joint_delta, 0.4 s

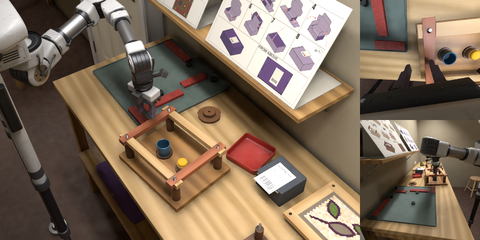R joints -24 102 88 127 79 84 -119, 532 -249 947, 0 0 -100, 28 -96 0, 46. Torso joints 641. Base. Camera 49 -1279 2018, 37 61 -70, 83 -55 -4

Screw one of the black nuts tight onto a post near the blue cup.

R338502498525500494375500 B500500500
